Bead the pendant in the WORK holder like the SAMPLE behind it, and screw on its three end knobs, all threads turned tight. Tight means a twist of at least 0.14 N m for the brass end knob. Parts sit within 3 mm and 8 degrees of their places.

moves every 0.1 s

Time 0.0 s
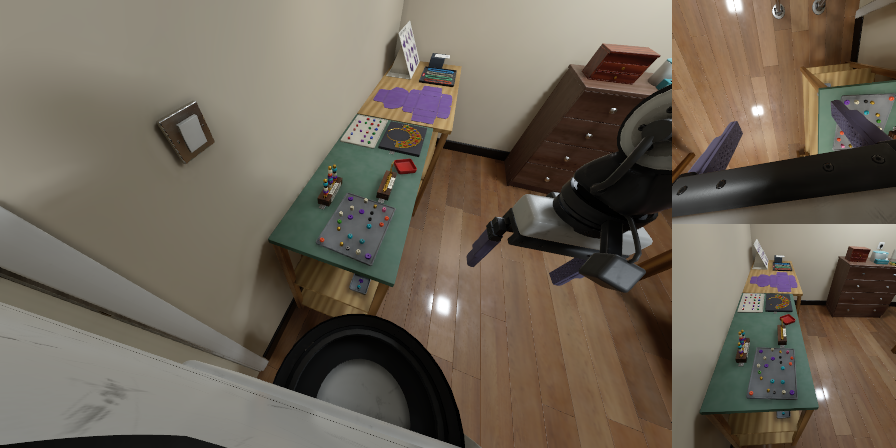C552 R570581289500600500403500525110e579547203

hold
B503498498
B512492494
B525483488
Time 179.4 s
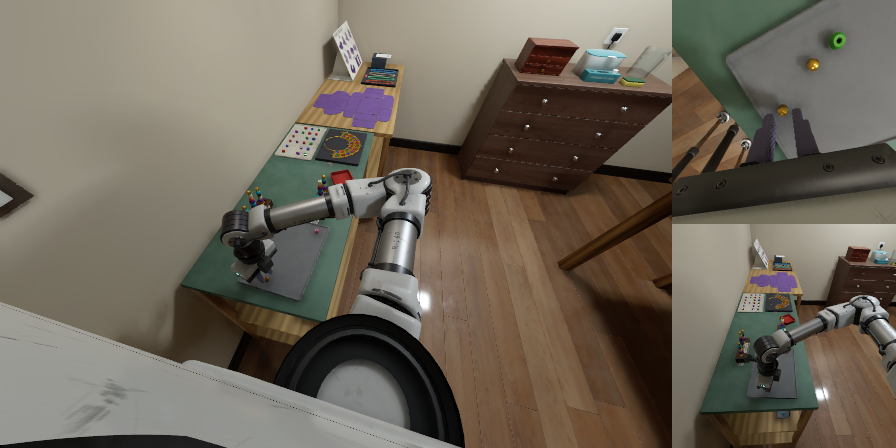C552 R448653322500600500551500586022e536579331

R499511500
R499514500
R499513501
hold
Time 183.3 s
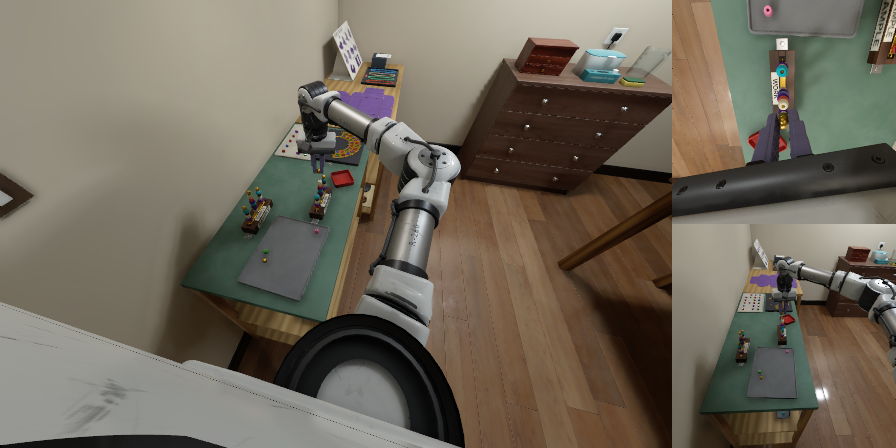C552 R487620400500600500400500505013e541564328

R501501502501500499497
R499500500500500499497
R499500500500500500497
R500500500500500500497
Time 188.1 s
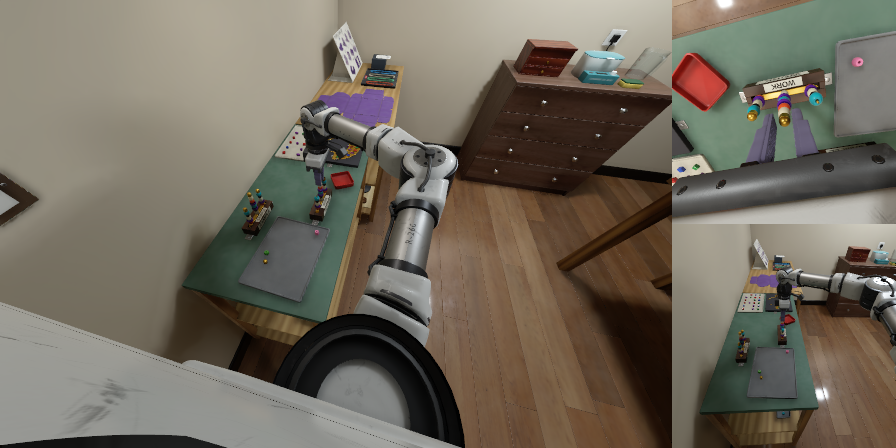C552 R487633405500600500487500401021e541566333

R500500500500439500500
R500500500500438500500
R500500500500438500500
R500500500500438500500
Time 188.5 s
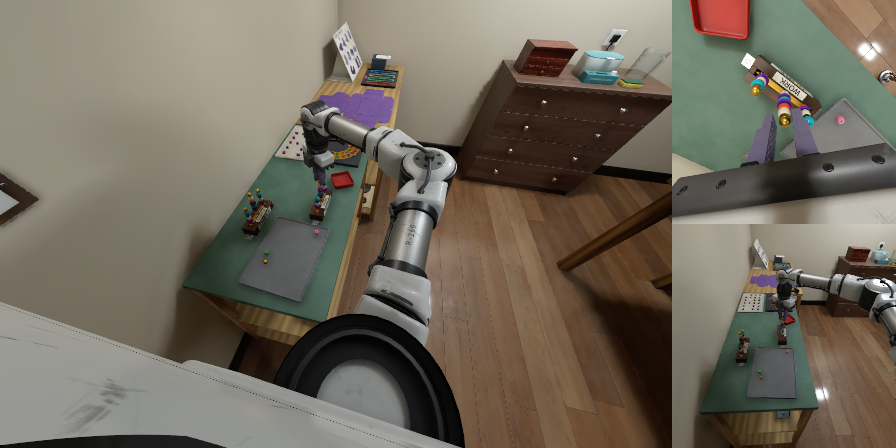C552 R487633405500600500568500427021e541568333

R500500500501438500500
R500500500501438500500
R500500500500439500500
R500499500500439499500
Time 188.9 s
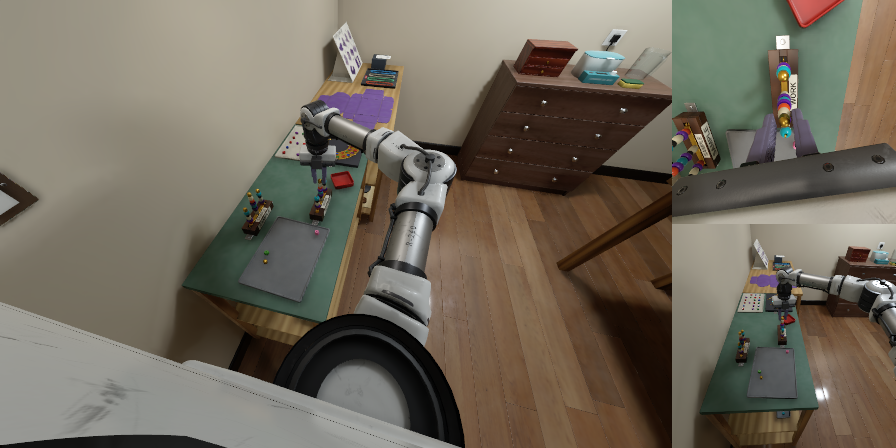C552 R487633405500600500600500505021e541569333

R500499500500438500500
R500499500500438500500
R500500501500439500500
R500500500501438500500
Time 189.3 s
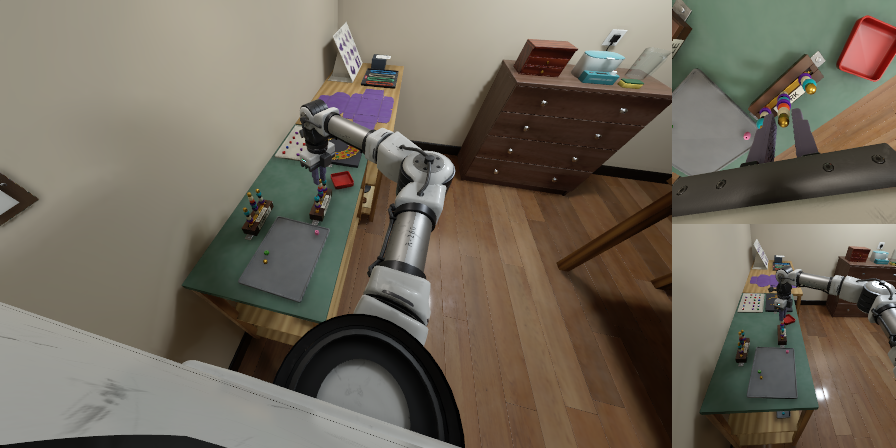C552 R487633405500600500560500580021e541570333

R500500500500438500500
R500500500500438500500
R500500500500439500500
R500500500500439500500
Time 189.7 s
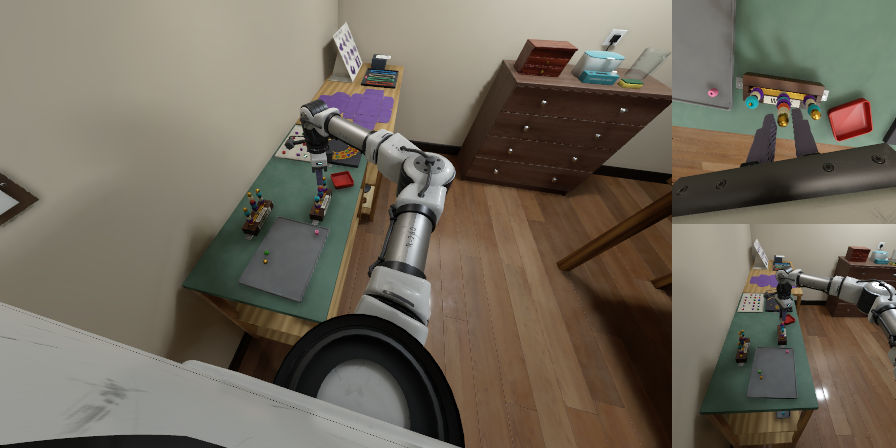C552 R487633405500600500477500597021e541570333

R500500500500438500500
R500500500500438500500
R500500500500438500500
R500500500500438500500
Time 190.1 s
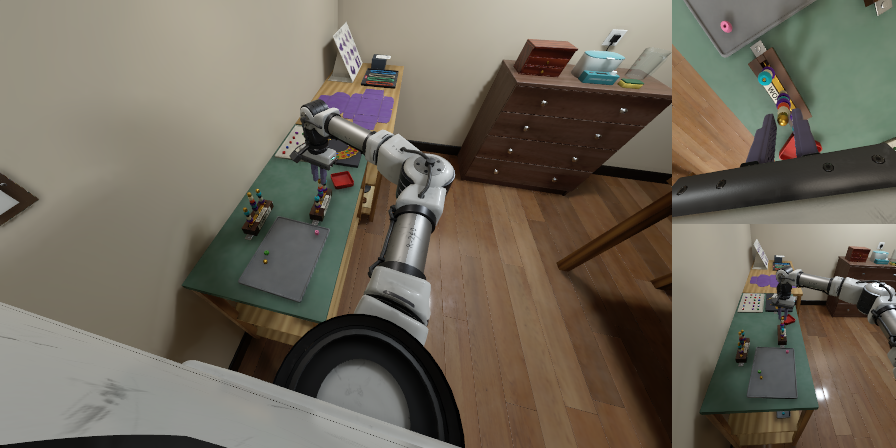C552 R487633405500600500410500544021e542571333

R500500500500438500500
R500500500500439500500
R500500500500443500489
R500500500500463500500
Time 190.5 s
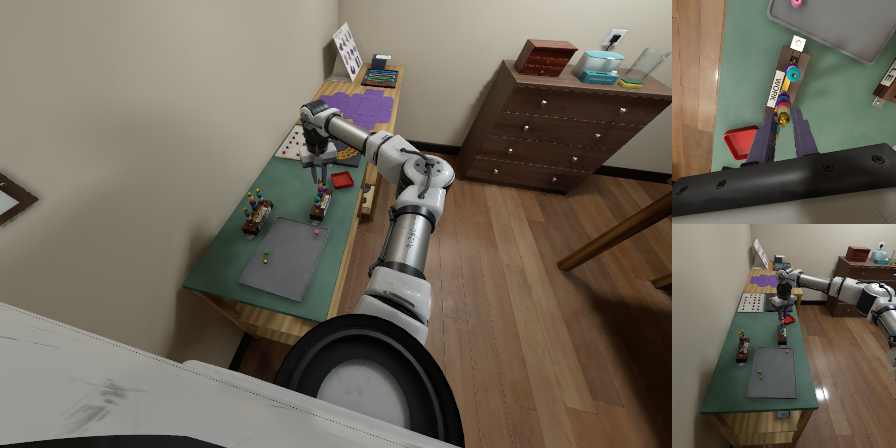C552 R487633405500600500407500464021e541572333

R500500500500485500500
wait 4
R500500500500500500497
R500500500500500500497
R500500500500500500497
R500500500500500500497
R500500500500500500497
R500500500500500500497
R500500500500500500497
R500500500500500500497
R500500500500500500497
R500500500500500500497
R500500500500500500497
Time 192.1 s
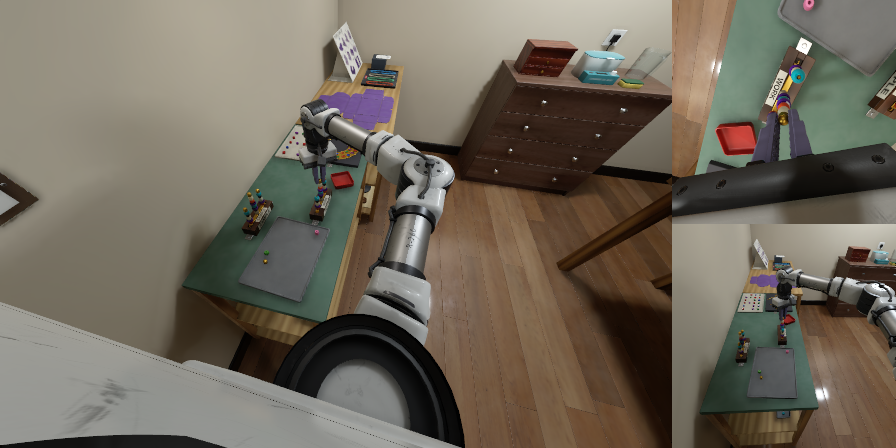C552 R487633405500600500409500459013e541572333

R500500500500513500497
R500500500500536500497
R500500500500554500500
R500500500500561500500
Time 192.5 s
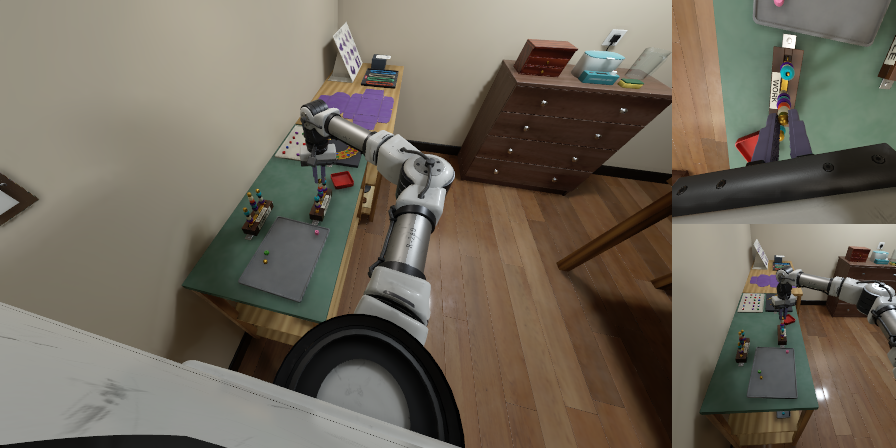C552 R487633405500600500400500490013e541571333

R500500500500562500500
R500500500500561500500e500501500
R500500500500561500500
R500500500500562500500
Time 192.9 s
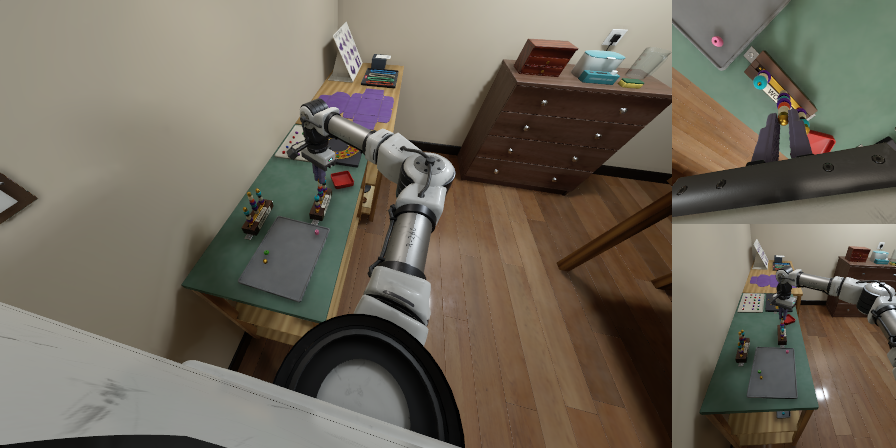C552 R487632405500600500436500577013e541571333

R500500500500562500500
R500500500500562500500
R500500500500562500500
R500500501500562500500
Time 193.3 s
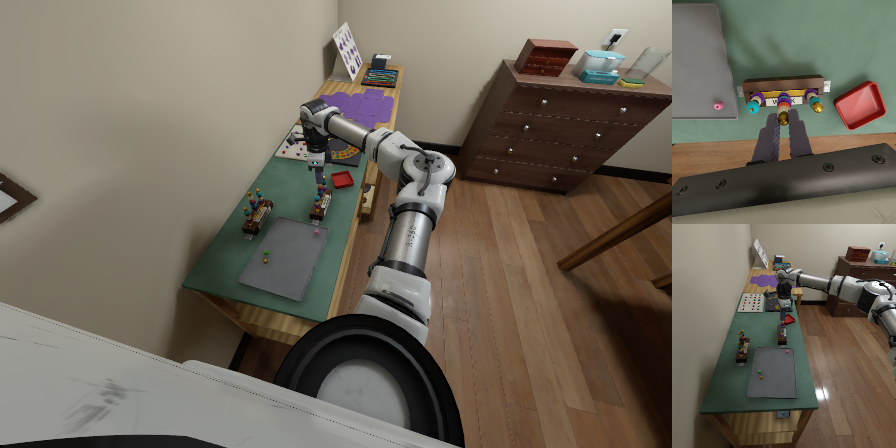C552 R487632405500600500519500598013e541569333

R500500501500561500500
R500500501501561500500e501502500
R500501500501562500500
R500501500500562500500
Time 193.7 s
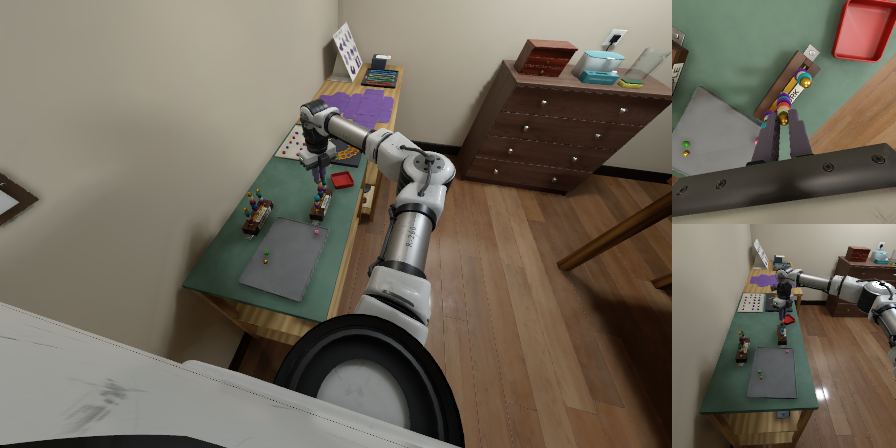C552 R487632405500600500588500548013e541570333

R500501500500562500500
R500501501500562500500
R500501501500562500500
R500501501500561500500
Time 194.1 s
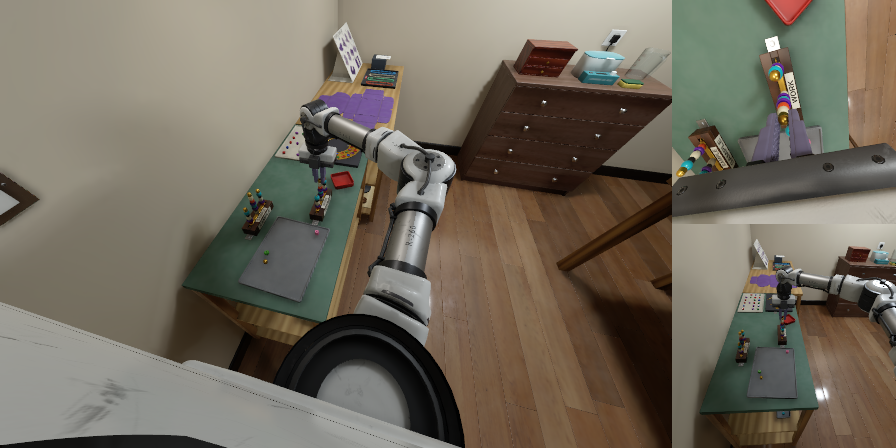C552 R487633405500600500593500463013e541569333

R500501500500561500500
R500501500500562500500
R500501500500562500500
R500500501500562500500
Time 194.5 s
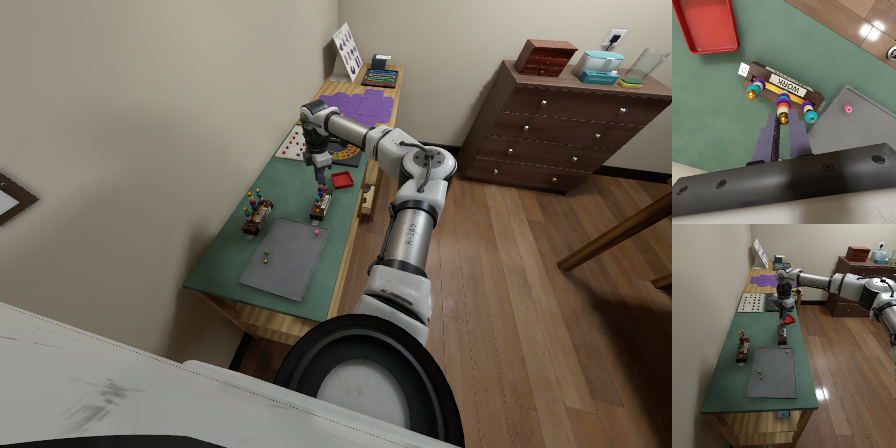C552 R487633405500600500532500405013e541567333

R500500501500562500500
R500500501500562500500
R500500500500548500510
R500500500501525500508
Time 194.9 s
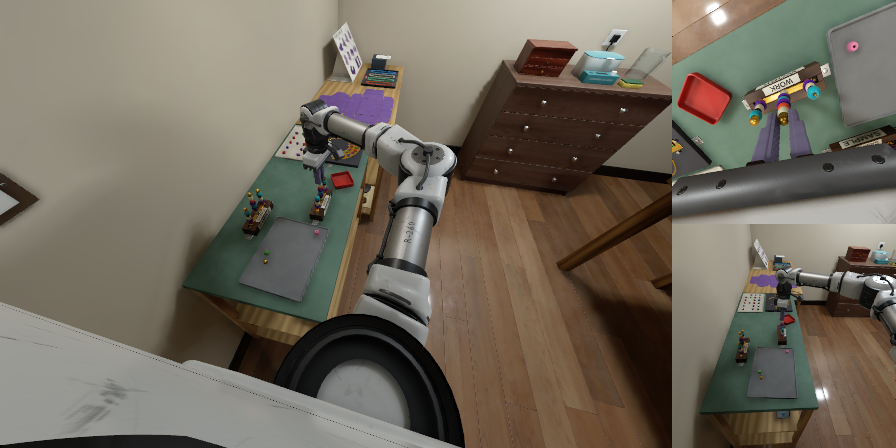C552 R487633405500600500452500412013e540565333

hold
hold
hold
hold
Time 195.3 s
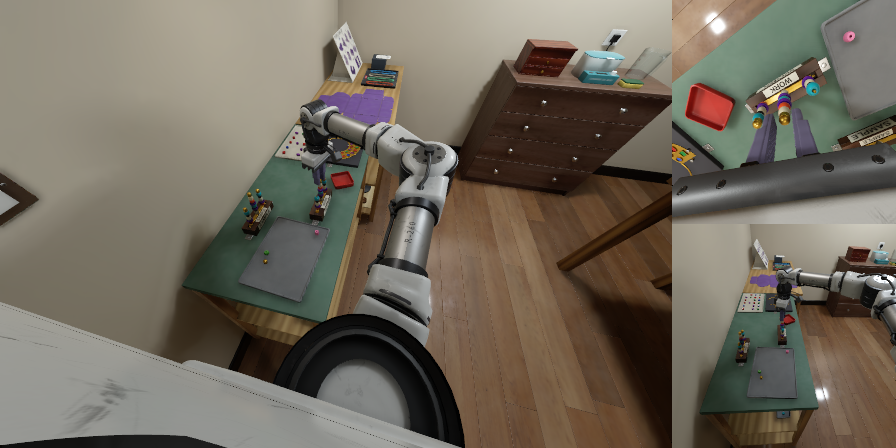C552 R487633405500600500447501415021e541565333

R500500500500487500500
R500500500500464500500
R500500500500446500500
R500500500500439500500
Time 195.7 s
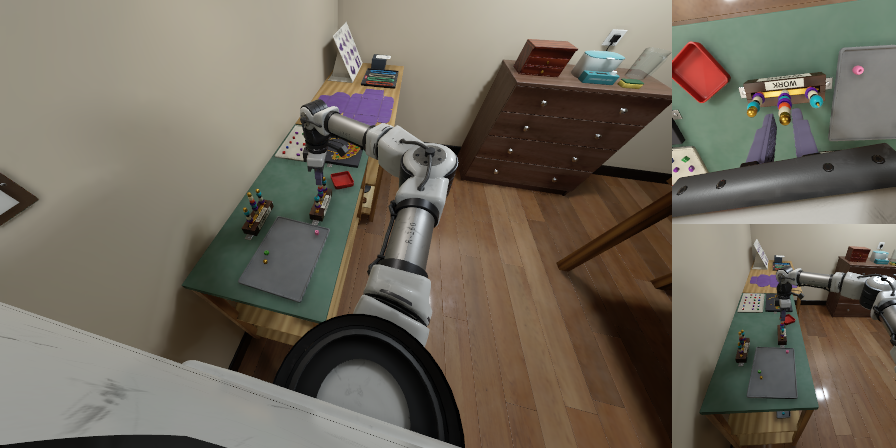C552 R487633405500600500498500400021e541566333

R500500500500438500500
R500501500500438500500
R500500500500438499500
R500500500500438499500
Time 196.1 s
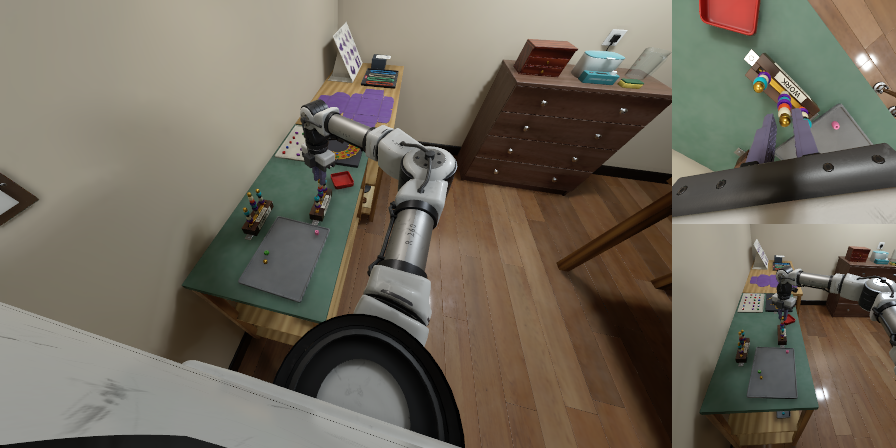C552 R487633405500600500576500435021e541567333

R500500500500439500500
R500500500500439500500
R500500500500438500500
R500500500500438500500
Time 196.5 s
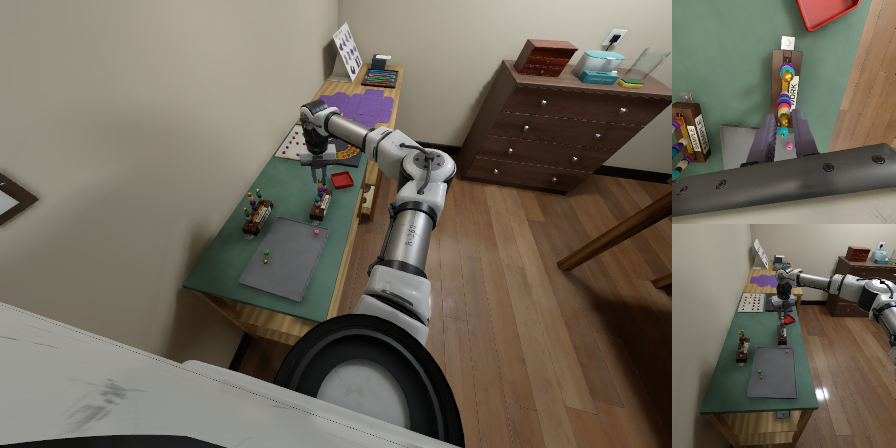C552 R487633405500600500599500517021e541568333

R500500500500438500500
R500500500500439500500
R500500500500439500500
R500500500500438500500
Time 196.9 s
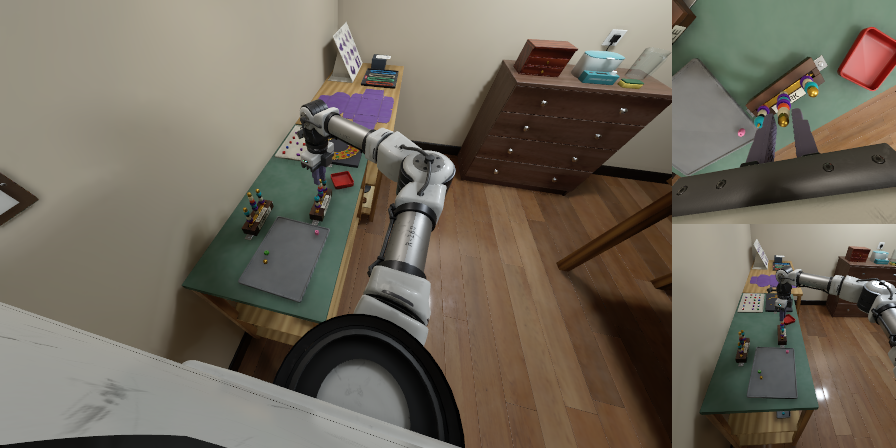C552 R487633405500600500551500586021e541570333

R500500500500438500500
R500500500500438500500
R500500500500438500500
R500500500500438500500
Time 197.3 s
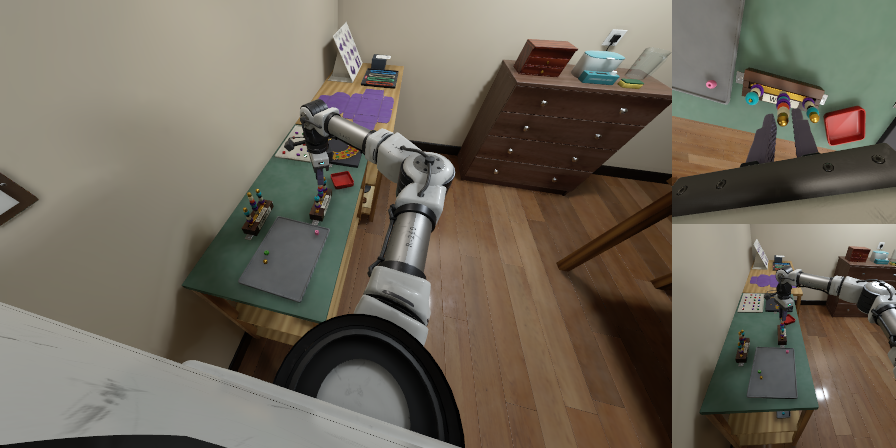C552 R487633405500600500465500594021e541570333

R500500500500439500500
R500500500500439500500
R500500500500438500500
R500500500500438500500
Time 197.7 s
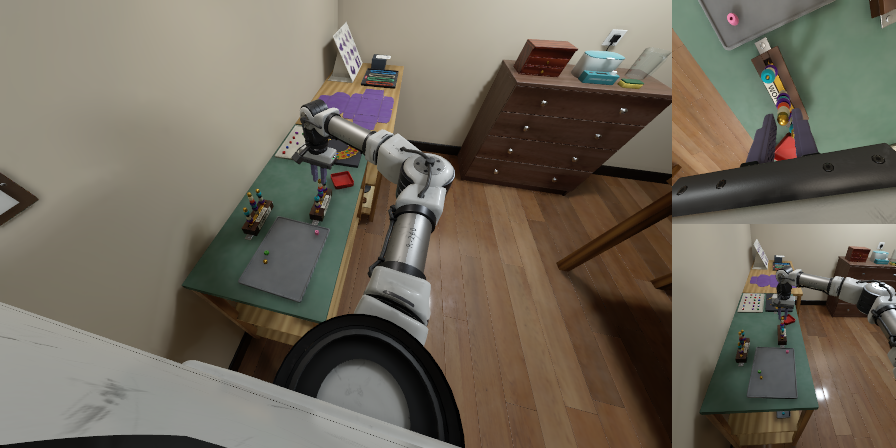C552 R487633405500600500406500534021e541571333

R500500500500439500500
R500500500500439500500
R500500500500451500489
R500500500500474500500
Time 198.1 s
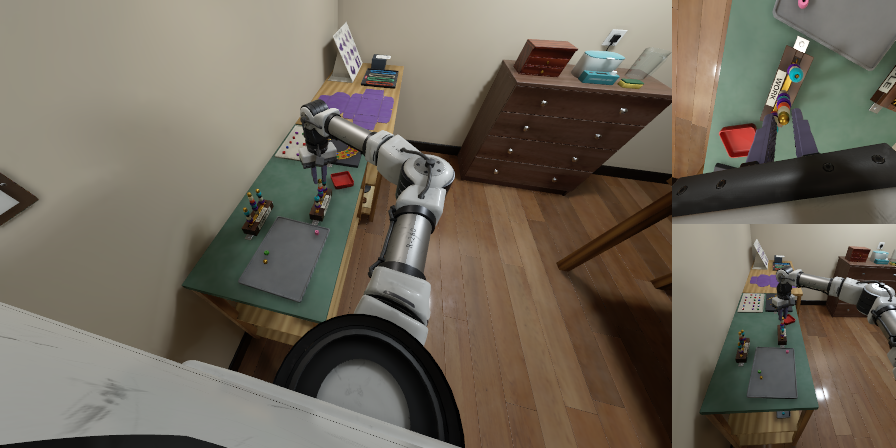C552 R487633405500600500408500460021e542572333

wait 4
R500500500500500500497
R500500500500500500497
R500500500500500500497
R500500500500500500497
R500500500500500500497
R500500500500500500497
R500500500500500500497
R500500500500500500497
R500500500500500500497
R500500500500500500497
R500500500500513500497
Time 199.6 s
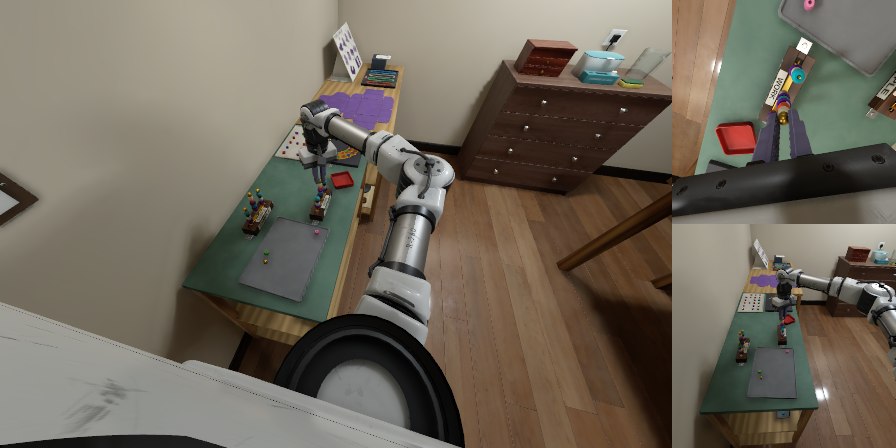C552 R487633405500600500409500458013e541572333

R500500500500537500497
R500500500500554500500
R500500500500560500500e499502501
R500500500500562500500
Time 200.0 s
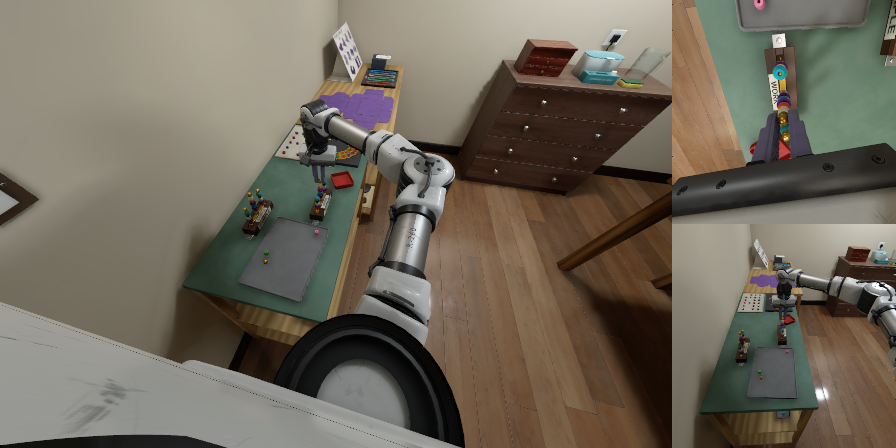C552 R487633405500600500402500522013e541571333

R500500500500562500500
R500500500500562500500
R500500500500562501500
R500500500500562501500
